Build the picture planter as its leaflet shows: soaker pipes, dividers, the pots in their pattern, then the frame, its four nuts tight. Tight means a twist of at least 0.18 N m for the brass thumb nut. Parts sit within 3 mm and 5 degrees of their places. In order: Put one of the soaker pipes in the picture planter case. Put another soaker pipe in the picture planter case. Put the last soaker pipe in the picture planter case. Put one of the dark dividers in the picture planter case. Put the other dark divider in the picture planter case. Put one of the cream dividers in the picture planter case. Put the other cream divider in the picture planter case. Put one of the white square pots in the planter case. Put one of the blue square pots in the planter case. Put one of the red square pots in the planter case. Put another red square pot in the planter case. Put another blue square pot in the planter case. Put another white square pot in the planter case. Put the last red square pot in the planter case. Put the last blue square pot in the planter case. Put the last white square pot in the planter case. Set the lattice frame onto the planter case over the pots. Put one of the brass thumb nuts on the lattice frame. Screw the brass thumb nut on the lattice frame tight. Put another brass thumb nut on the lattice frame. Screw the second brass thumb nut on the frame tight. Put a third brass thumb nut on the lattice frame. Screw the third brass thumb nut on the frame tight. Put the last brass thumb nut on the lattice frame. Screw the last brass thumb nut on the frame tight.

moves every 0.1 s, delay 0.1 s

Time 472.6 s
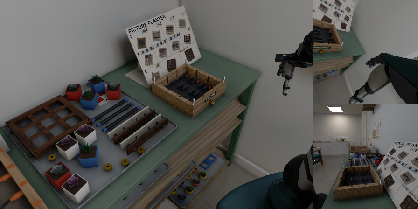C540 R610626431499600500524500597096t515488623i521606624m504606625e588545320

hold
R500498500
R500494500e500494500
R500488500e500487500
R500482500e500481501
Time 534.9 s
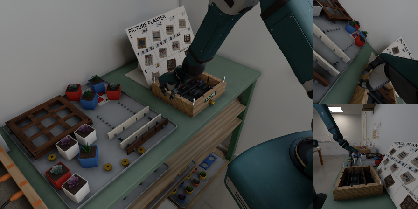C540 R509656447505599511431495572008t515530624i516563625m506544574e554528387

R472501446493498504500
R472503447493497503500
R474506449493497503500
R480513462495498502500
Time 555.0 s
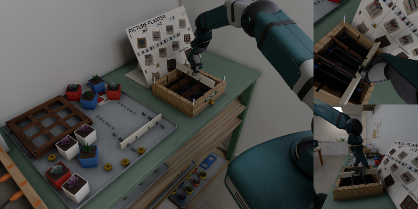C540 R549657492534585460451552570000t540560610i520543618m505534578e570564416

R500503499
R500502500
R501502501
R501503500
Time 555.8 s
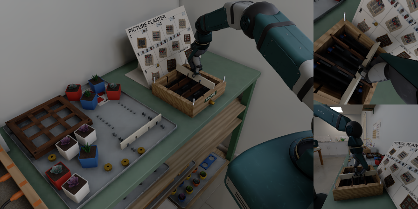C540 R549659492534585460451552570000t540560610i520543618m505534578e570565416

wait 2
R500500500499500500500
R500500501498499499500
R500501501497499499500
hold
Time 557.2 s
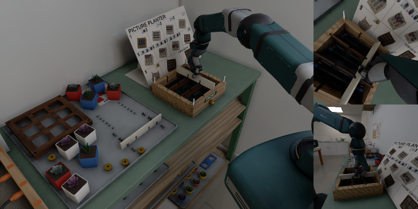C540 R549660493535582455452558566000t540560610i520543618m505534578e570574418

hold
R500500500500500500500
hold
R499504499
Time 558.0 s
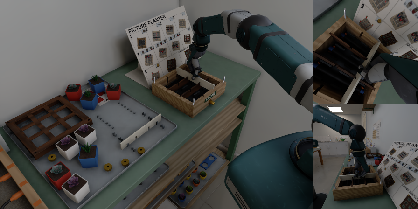C540 R549663492535582455451557566000t540559610i520542617m505534578e569574418

R501515500
R502510500
hold
hold
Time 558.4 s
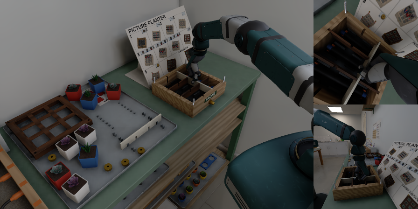C540 R548668492536582455451558566000t541559610i520542617m505534578e569578418

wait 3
Rt511480508i501501501
Rt511470510i501502501
R501500500t508469510i501503501
Rt510483502i500501500
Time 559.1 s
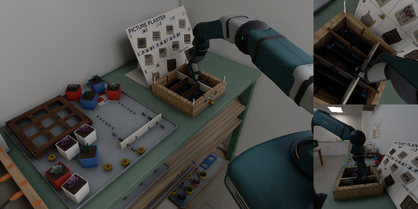C540 R549668492536582455451557566000t547545617i521543618m505534578e569578418

Rt511502497
Rt512508495i500499500
Rt511509494i500499500
Rt511507492i499498499
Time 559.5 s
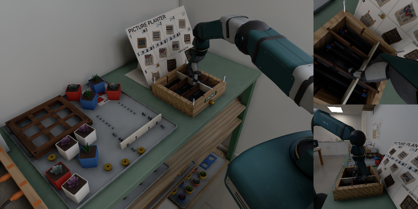C540 R549668492535582455451558566000t560537616i521544618m505534578e569578418

Rt509503494i499497499
Rt505501497i499497499
Ri500499500
Ri500501500
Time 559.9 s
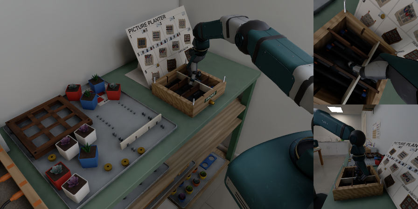C540 R549668492535582455451558566000t571543609i520541617m505534578e569578418

R500498500t499500500
R500486500
R498475498500501500500
R487476484500510500500
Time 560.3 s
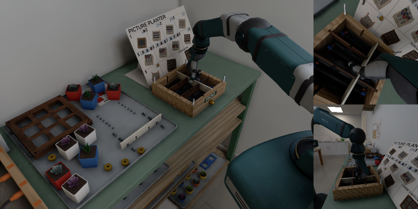C540 R549664492535582455451557566000t570543609i520543617m505534578e569576418

R475483469499520501500
R467491459499526501500
R465497457499527501500
R465500455499528501500
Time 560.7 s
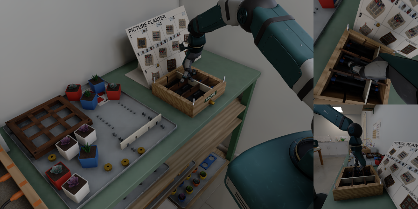C540 R538658479520582446471557577000t570543609i520543618m505534578e566559413

R465500455499527501500
R465499455499527501500
R464500455499527500500
R465500455498526500500
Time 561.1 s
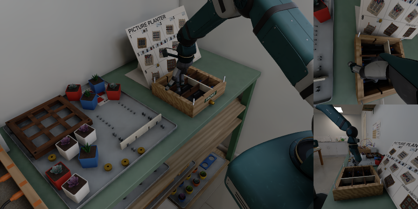C540 R520658457494581442506558581000t570543609i520543618m505534578e557544402

R464500455499525500500
R464500455499524500500
R464500454499524500500
R465500454499523500500
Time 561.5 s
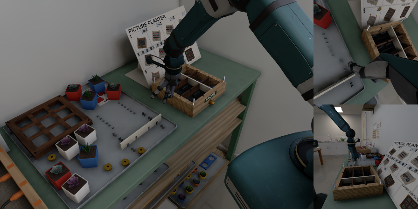C540 R504658438474580447533560573000t570543609i520543618m505534578e550537393

R465500454499523500500
R464500454499522500500
R465502456499521500500
R473510466499516500500
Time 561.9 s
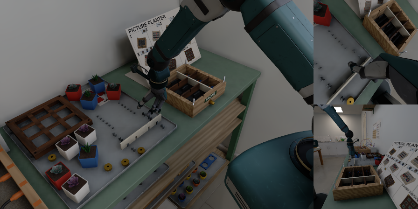C540 R491659422460580455552560560000t570543609i520543618m505534578e544534385

R484516479499510500500
R493513491500505500500
hold
R500500500500500500500
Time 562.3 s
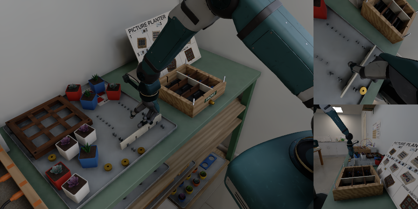C540 R484663414454580461560560553000t570543609i520543618m505534578e538536380

hold
hold
Rt490505503
Rt481517500
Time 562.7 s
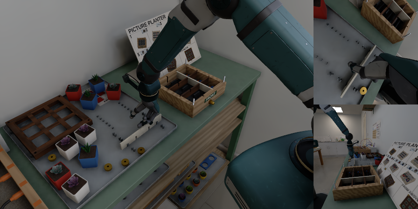C540 R484663414454580461560560553000t570543609i520543618m505534578e538536380

hold
Rt489514496
Rt495508496
hold
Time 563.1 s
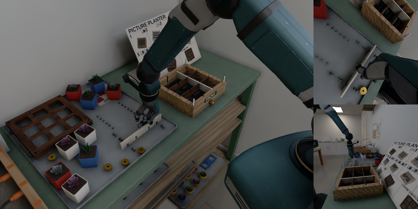C540 R484663414454580461560560553000t551560609i520543618m505534578e538536381

Rt498502499
hold
hold
R500508499
R500517498
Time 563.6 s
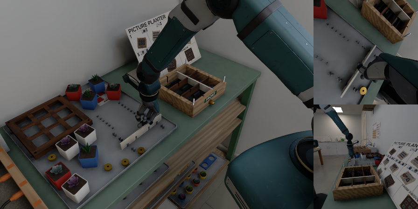C540 R484663414454580461560560553000t549563607i520543618m505534578e538536381

R500521499t499499500
R500519500
R499515501
R498510502t499501500
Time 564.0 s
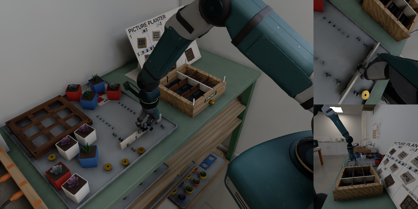C540 R484672414454580461560560553000t548562607i520543618m505534578e534542383

R499506501
hold
hold
Rt499500500
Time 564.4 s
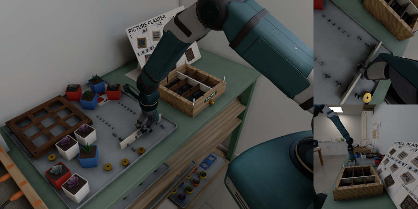C540 R484674414454580461560560553000t547563607i520543618m505534578e534544383

Rt492500502
hold
Rt492500501
Rt492498502i501501500
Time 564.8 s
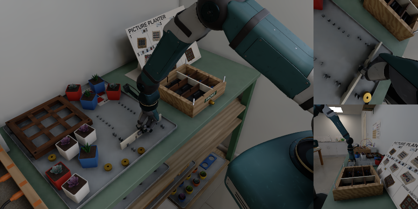C540 R484674414454580461560560553000t542563609i520543618m505534578e534544383

Rt491496504
Ri500501501
Rt493496503
Rt493496503
